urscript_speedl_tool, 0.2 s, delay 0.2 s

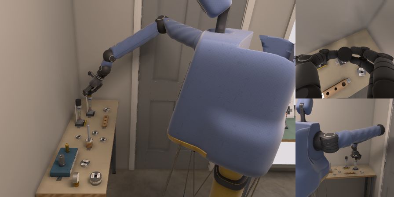R -394 731 1524, -53 81 27, 45 0 89, 28, tips 0 -27 158, 15 23 160, -15 24 160. Base. Camera 913, 3 44 90, 100 -6 0

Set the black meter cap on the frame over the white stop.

speedl(in_tool([-0.012, -0.003, 0.015, 0.00, 0.00, 0.00]), a=5)
rq_move(232)
set_thumb([0.000, 0.000, 0.000])
set_index([0.000, 0.000, 0.000])
set_middle([0.000, 0.000, 0.000])
set_base([0.000, 0.000, 0.00])
